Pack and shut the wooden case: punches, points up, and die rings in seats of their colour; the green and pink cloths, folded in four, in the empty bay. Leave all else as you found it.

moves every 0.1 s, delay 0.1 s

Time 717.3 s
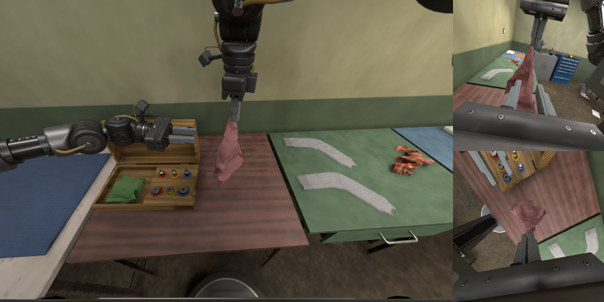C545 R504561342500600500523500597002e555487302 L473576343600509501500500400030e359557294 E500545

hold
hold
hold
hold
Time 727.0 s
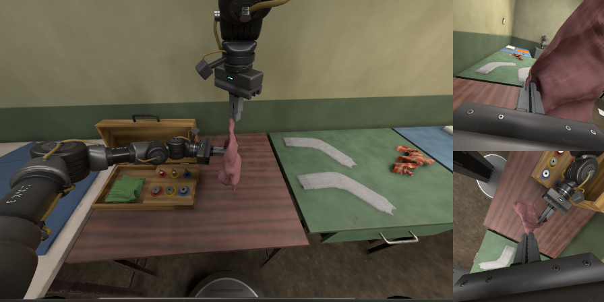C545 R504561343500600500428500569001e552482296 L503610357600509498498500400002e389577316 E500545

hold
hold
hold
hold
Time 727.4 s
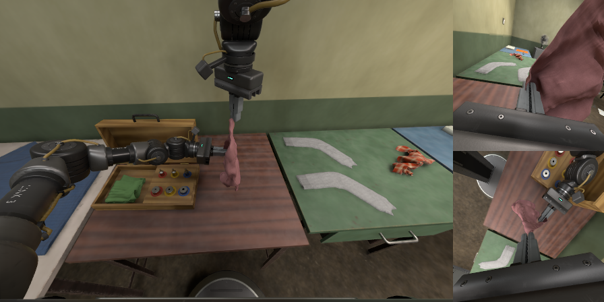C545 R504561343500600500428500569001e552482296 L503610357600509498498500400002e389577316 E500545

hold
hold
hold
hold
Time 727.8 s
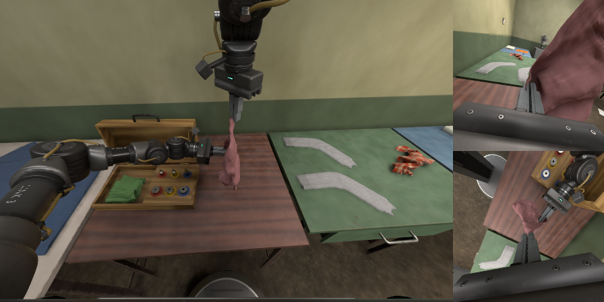C545 R504561343500600500428500569001e552482296 L503610357600509498498500400002e389577316 E500545

hold
hold
R504502501499502501500 L495497498500500504500
R509506503498505502500 L490494496500500508500
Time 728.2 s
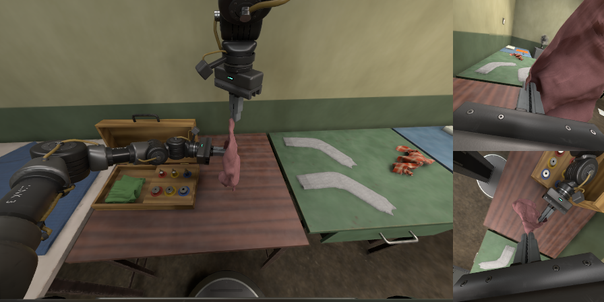C545 R504561343500600500428500569001e553482296 L503610357600509498498500400002e389576316 E500545

R515511505497509503500 L482489494501499513500
R519513506497511504500 L478487492501499516500
R522515507496513505500 L476485492500498518500
R523515508496513505500 L478485492500499519500
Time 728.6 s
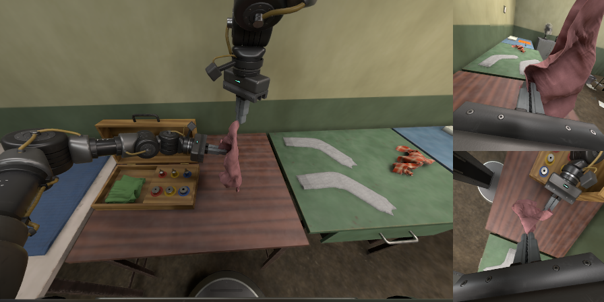C545 R510565345495600497437500578001e563486301 L495606355596527500499501400002e381561314 E500545

R523516508497514505500 L481485493500499520500
R522516508497514505500 L484485495500499520500
R522516508497514506500 L486484496500498520500
R523516508497513506500 L489484496499498520500
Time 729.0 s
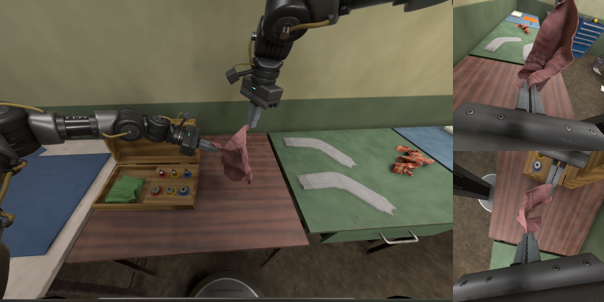C545 R519572348487599493453500588001e575492306 L488600352586551502501500400002e380542312 E500545

R523516508498514506500 L491485497499498520500
R524516508498514506500 L494484498499498520500e524451501
R523516509498514506500 L498484500499499520500e530452502
R523516508498514506500 L501484500499499520500
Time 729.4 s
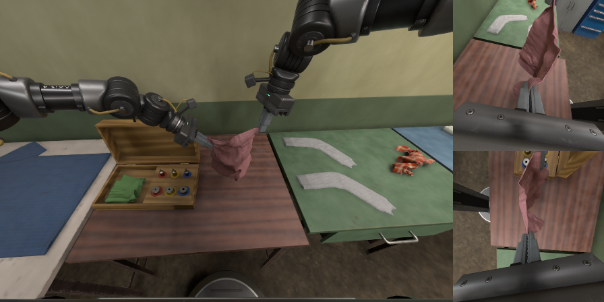C545 R528578352477597493471500596001e589500308 L484594351569572503504500400002e388524312 E500545

R522516508499514507500 L502485501500498520500
R520514508500512506500 L503486501500498518500
R516511506500510505500 L503488501499498514500
R511507504500507503500 L501491500499499510500
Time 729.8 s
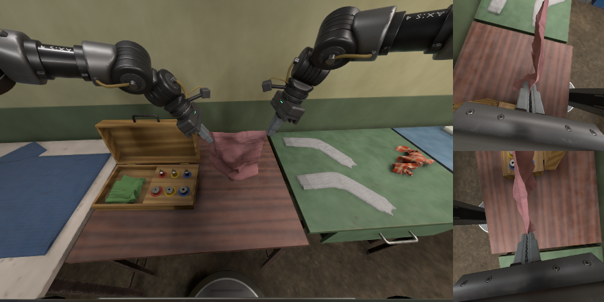C545 R536585355468595497488499599001e601507308 L485588352548588503506501400002e401510313 E500545

R505504502 L499496500
R500501501500501500500 L499499500500500502500
hold
hold
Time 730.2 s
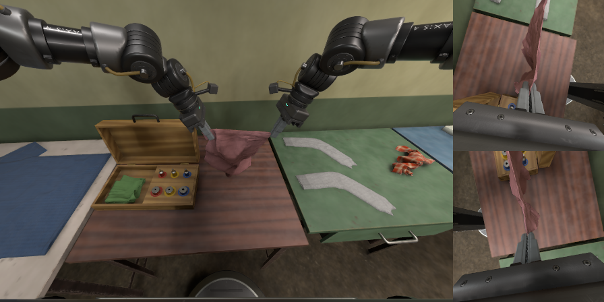C545 R538586356466594498493499600001e603508308 L485586352542591503507500400002e405508313 E500545

hold
hold
hold
R500499499 L500500500
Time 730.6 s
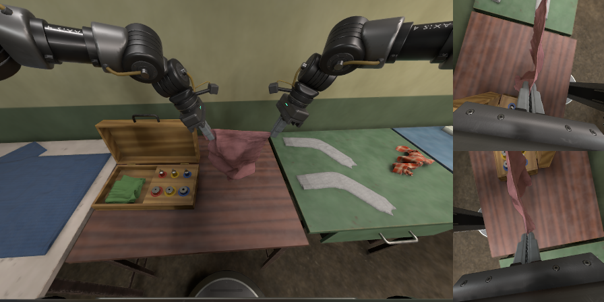C545 R538586356466594498493499600001e603508308 L485586352542591503507500400002e405508313 E500545

hold
hold
R501500500
hold
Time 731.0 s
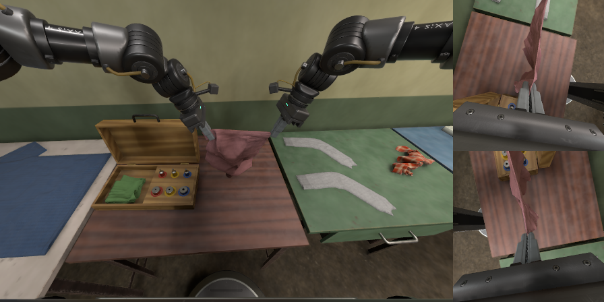C545 R538586355466594498493499600001e603508308 L485586352542591503507500400002e405508313 E500545

hold
hold
hold
hold
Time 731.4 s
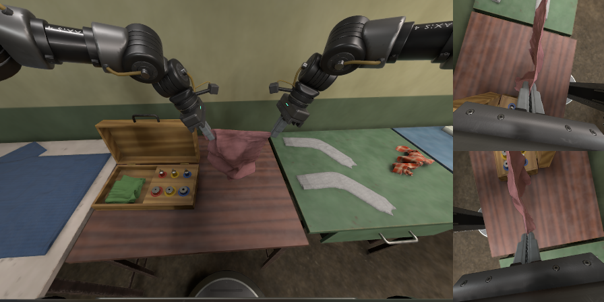C545 R539586356466594498493499600001e603508308 L485586352542591503507500400002e405508313 E500545

hold
hold
hold
hold
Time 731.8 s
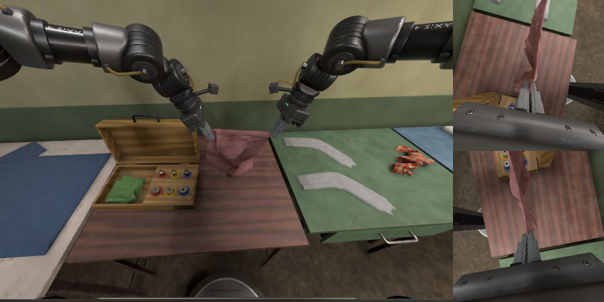C545 R539586356466594498493499600001e603508308 L485586352542591503507500400002e405508313 E500545

hold
hold
hold
hold
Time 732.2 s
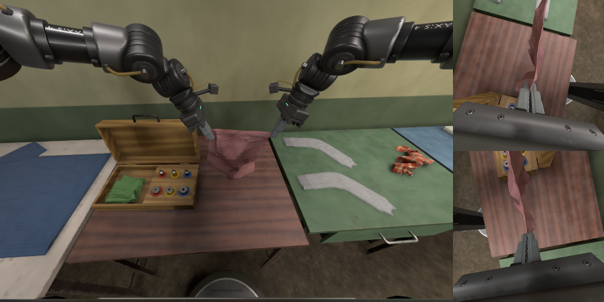C545 R539586356466594498493499600001e603508308 L485586352542591503507500400002e405508313 E500545

hold
hold
hold
hold
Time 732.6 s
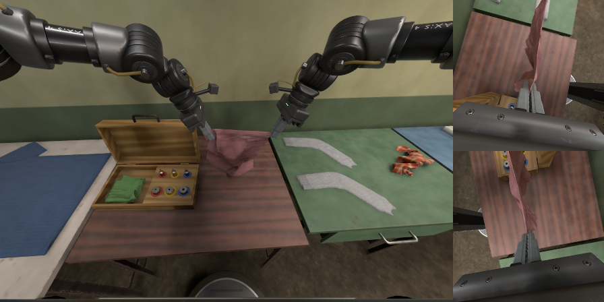C545 R539586356466594498493499600001e603508308 L485586352542591503507500400002e405508313 E500545

hold
hold
hold
hold
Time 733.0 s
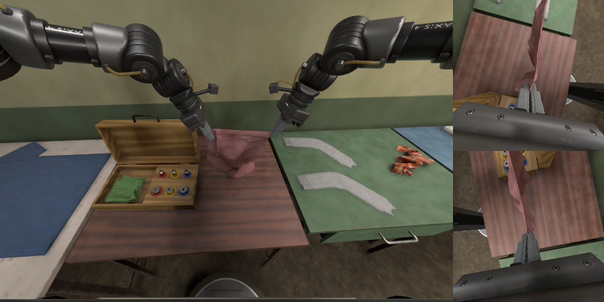C545 R539586356466594498493499600001e603508308 L485586352542591503507500400002e405508313 E500545

hold
hold
hold
hold
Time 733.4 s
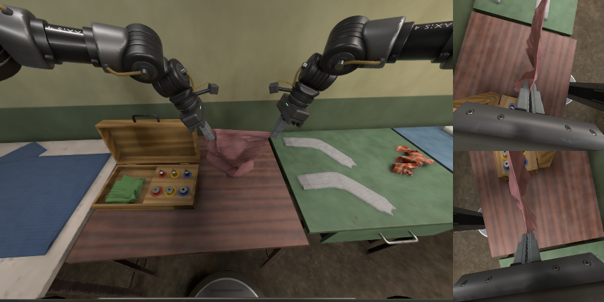C545 R539586356466594498493499600001e603508308 L485586352542591503507500400002e405508313 E500545

hold
hold
hold
hold
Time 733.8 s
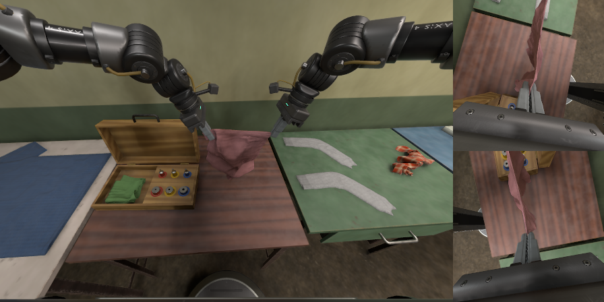C545 R539586356466594498493499600001e603508308 L485586352542591503507500400002e405508313 E500545

hold
hold
hold
hold
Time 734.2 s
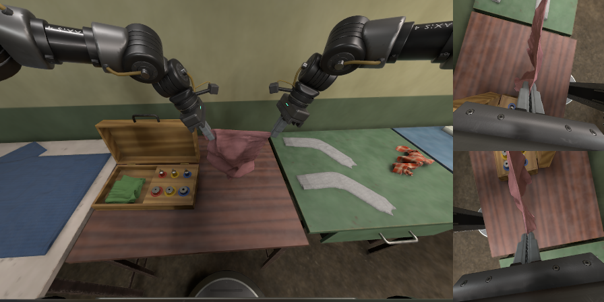C545 R539586356466594498493499600001e603508308 L485586352542591503507500400002e405508313 E500545

hold
hold
hold
R501503507 L501505507
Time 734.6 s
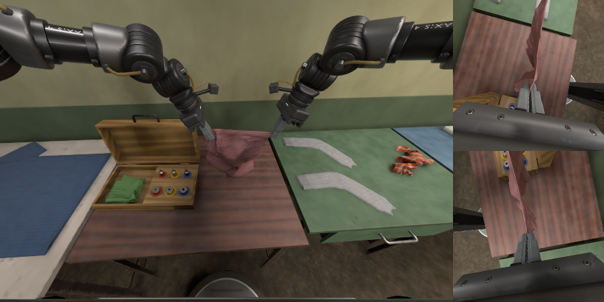C545 R539586356466594498493499600001e603508308 L485586352542591503507500400002e405508313 E500545

R502507515 L503510515
R504512524 L504517524
R505515529 L505520529
R506515531 L505522531
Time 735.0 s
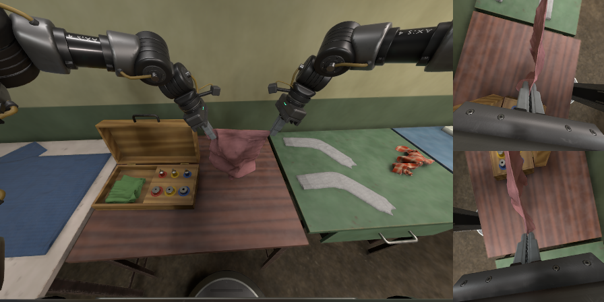C545 R540590364466594498493500600001e599511312 L487592360542591503507500400002e410513317 E500545

R505515529 L505522530
R505519525 L504525525
R504524518 L505529518
R503528503 L504532503
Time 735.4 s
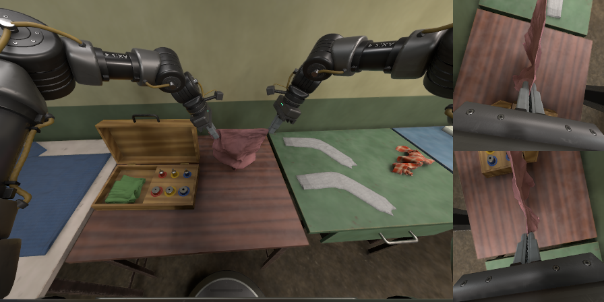C545 R542598374466594498493500600001e593517317 L488602370542591503507500400002e417521322 E500545

R503530488 L503531489
R503529474 L502528475
R502525468 L502524469
R502523464e524507491 L501522467
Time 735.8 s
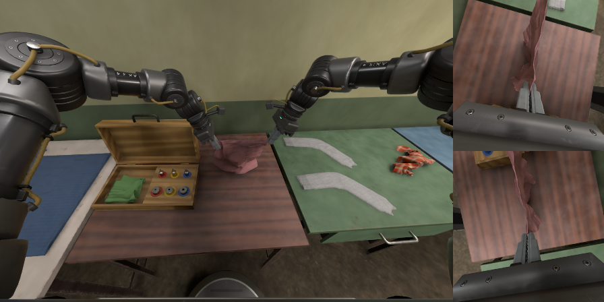C545 R543609366466594498493499600001e601523316 L490614363542591503507500400002e414527323 E500545

R502522464 L501521467e491507500
R502522464 L502521467e493506500
R502522465 L502520467
R503523463 L502521466
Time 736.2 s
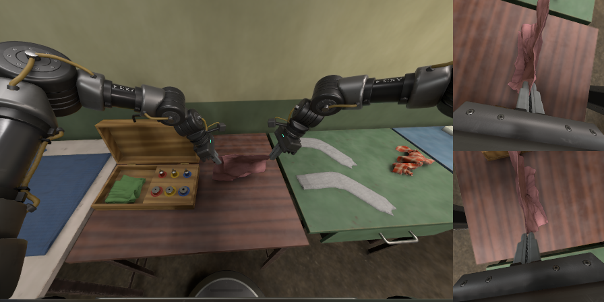C545 R544618352466594498493499600001e609526313 L490622350542591503507500400002e411529324 E500545

R503523463e521521494 L502520467
R502522463e520523494 L502521467
R502522464e518520494 L503521467
R502522465e513515495 L503521467
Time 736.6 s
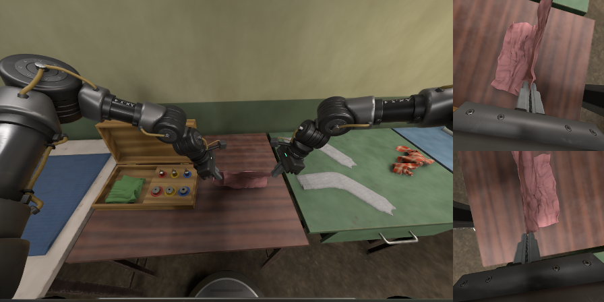C545 R545627337466594498493499600001e617534311 L491631337542591503507500400002e410535325 E500545

R502521466499500500500e511514496 L502519468
R502518471e508512497 L501516473
R501513479e505509498 L500511481
R501507489 L500506490
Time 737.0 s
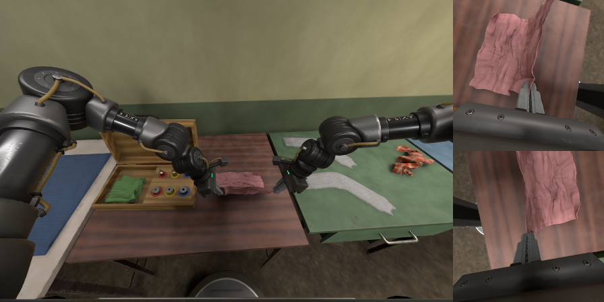C545 R545635326466594498493500600001e620539310 L492637326542591503507500400002e411539326 E500545

L500502497
R500500500
L500500500
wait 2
R499498506499500501500 L498498504499501504500
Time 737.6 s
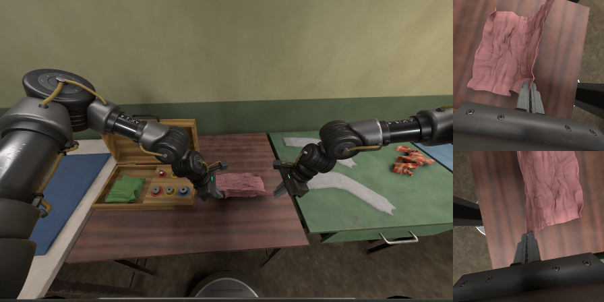C545 R546635325466594498493500600001e620539309 L492638325542591503507500400002e411540326 E500545

R497497513498501501500 L496497509497502508500
R495495521496501501500 L494496515495503513500
R494495525495501501500 L492495519494504517500
R494495529495500501500 L491495522494504518500
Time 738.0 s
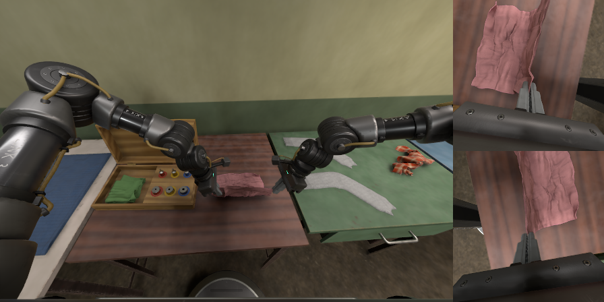C545 R544634331465593494493504600001e617538312 L490637329530595497504496400002e420534327 E500545

R494498530495500501500 L491497523494503516500
R495504531494500501500 L493502525494502512500
R495510532494499501500 L495507528494502509500
R497515533494498501500 L497512530494501505500e524518504
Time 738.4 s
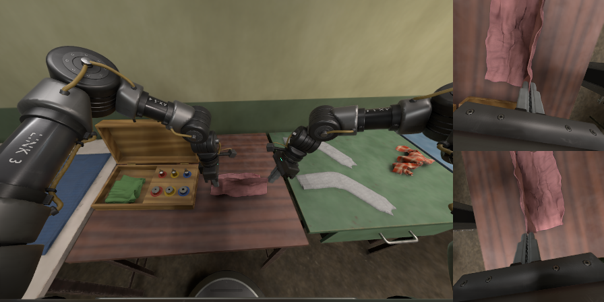C545 R542634343463592487493512599001e609540317 L487636339511599488501488401002e433532327 E500545

R499519531495498500500 L498516530494501502500e518526505
R499521528495498500500 L499519528494501500500e518528504
R499523525495498500500 L499520525495500500500e519530503
R500523521496499500500 L499521521496500500500e518530502
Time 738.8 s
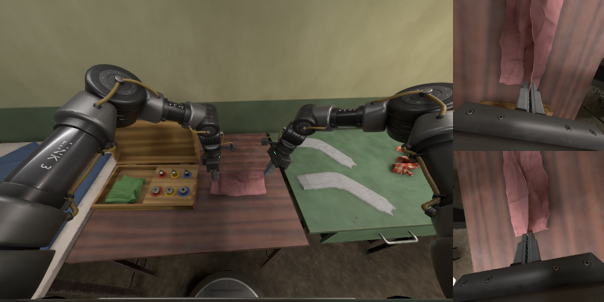C545 R541642355463590478490520598001e597547324 L486643350507597479500479402002e441543328 E500545

R500522517497499499500 L500521517497500500500e518530500
R499520513498499499500 L500521513497500500500e519527499
R499518510498499500500e481519506 L500518510498500500500e517525498
R500515508e486517504 L500515508498500500500
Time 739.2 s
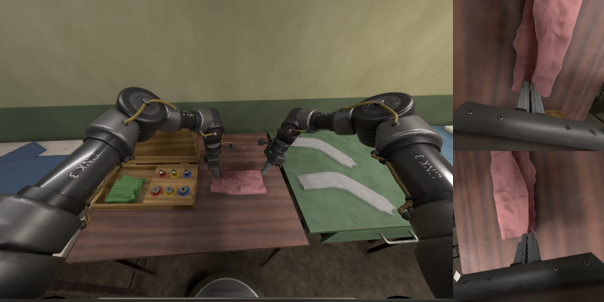C545 R541652362464589473488524596001e587555327 L486652357508596474500474403002e448554328 E500545

R500513505499500500500e489514502 L500513505
R500506503e494507503 L500507503
hold
R500499500
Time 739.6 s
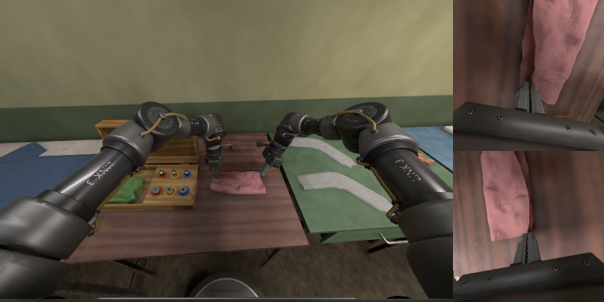C545 R541655363464589472488525596001e584558328 L486656359507596473500473404002e451558328 E500545

hold
hold
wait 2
L499500500
hold
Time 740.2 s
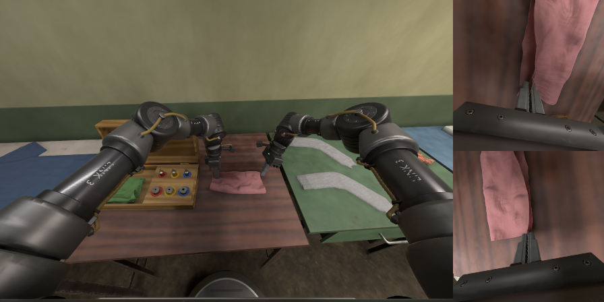C545 R541655363464589472488525596001e584558328 L486656359507596473500473404002e451558328 E500545

hold
hold
R500500500500500500515 L500499500500500500514
hold
hold
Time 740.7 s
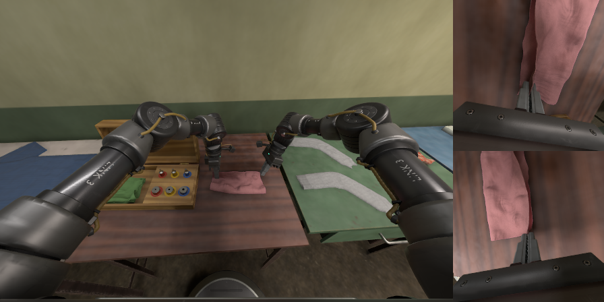C545 R541655363464589472488525596013e584558328 L486655359507596473500473404009e451558328 E500545

hold
R500501502502500500500 L500501503502500500500
R500502505505502500500 L500501509506500500500
R500502508508503500500 L499502513509500500500
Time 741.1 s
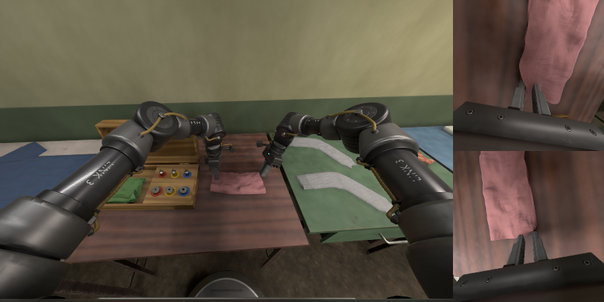C545 R541655364464590474488523596016e585558328 L486656360507597475500475403016e450558328 E500545

R500502508509504500500 L500501514510499500500
R500497506508503500500 L500496510508499500500
R500490503 L500485506
R502479501502501499500 L500477499501496500524
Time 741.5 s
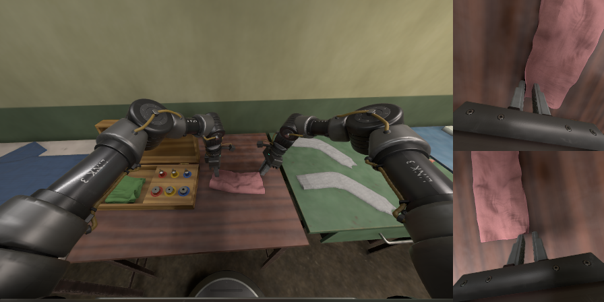C545 R541655367463592485492513599016e591557326 L486655365507599486501486401016e447555329 E500545

R504468499501501497500 L499474492501491501500
R510461497502501493513 L498480486501485501500
R517459496504501489500 L498488483501482501500
R523459496505501486500 L497496482501480501500
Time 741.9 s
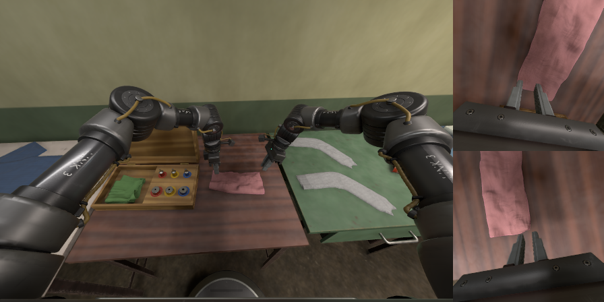C545 R545640366471595490495509599022e595545324 L485646360508599489519488403040e439548329 E500545

R526460495505501484500 L497499483501480501500
R525462495505501484500 L498499483501480501500
R523465496505501485500 L498499483501479502500
R519471497504500488500e499476493 L498499483501479502500
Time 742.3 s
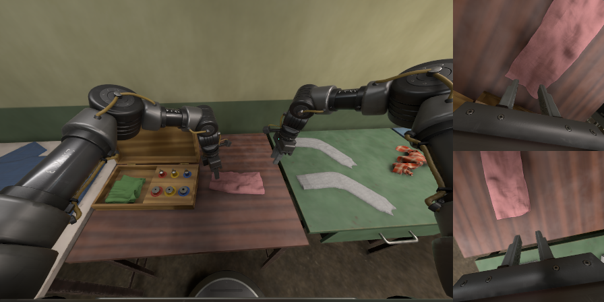C545 R554626364489599496498503600029e596529321 L485645354509599493543490410040e431549329 E500545

R514479497503500491500e500487496 L497499485501480502500
R508488498e501494498 L497499488501480502500
R503495499500500498500e501498499 L498499491501480502500
R501499500500500499500 L497499493500480502500
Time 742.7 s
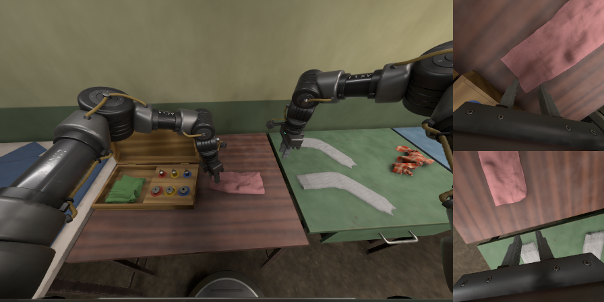C545 R559619364499600500498500600029e596526320 L484645349507600497567493426040e427550329 E500545

L497499495500480501500
L496499498500479502500
L497499500500479502500
L498498503500480502500
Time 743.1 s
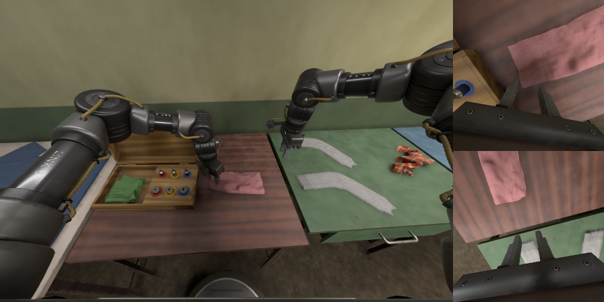C545 R559618364500600501498499600029e596525320 L482645347506600499585495448040e426551329 E500545

L497499504500480502500
L497499505500480502500
L497499504500480502500e505495500
L497498504500480502500e506493500
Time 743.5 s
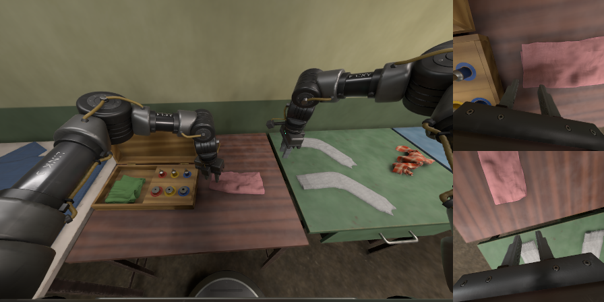C545 R559619364500600500498500600029e596526320 L481644349503600501596497474040e427552329 E500545

L497498504500481502500
L498499503499484502500
L499500502499488501500e504498500
L499499502500493501500
